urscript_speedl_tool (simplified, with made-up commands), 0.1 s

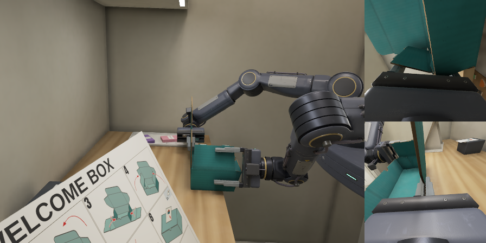R 45 357 965, -1 19 -98, -100 3 2, 3. L 121 338 758, -100 2 9, -1 96 -29, 86. Base. Camera 1222, 1 26 97, 100 -4 0

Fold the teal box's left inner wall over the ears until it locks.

right: speedl(in_tool([0.000, 0.000, 0.000, 0.00, 0.00, 0.00]), a=5)
right: rq_move(255)
left: speedl(in_tool([0.029, 0.003, 0.044, -0.07, 0.05, 0.70]), a=5)
left: rq_move(65)
set_base([0.000, 0.000, 0.00])
